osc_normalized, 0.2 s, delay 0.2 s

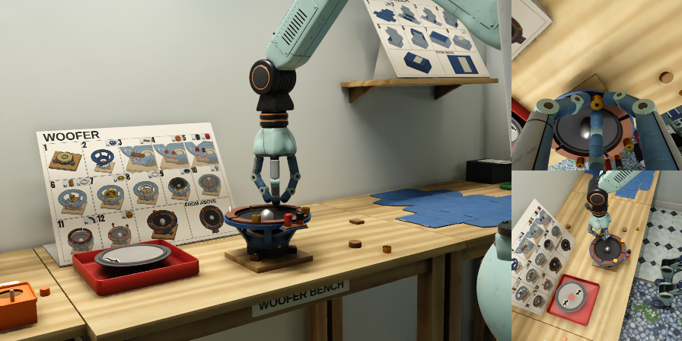R 520 85 113, 0 -1 -100, -93 -37 0, 21, tips 0 -19 147, 17 9 147, -16 9 146. Base. Camera -349 746 321, 81 -57 -14, -58 -82 -3

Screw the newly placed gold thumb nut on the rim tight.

[0.001, -0.003, 0.000, -0.001, 0.001, 0.615, 0.68, 0.000, 0.000, 0.000, 0.000, 0.000, 0.000, 0.000, 0.000, 0.000, 0.000, 0.000, 0.000]
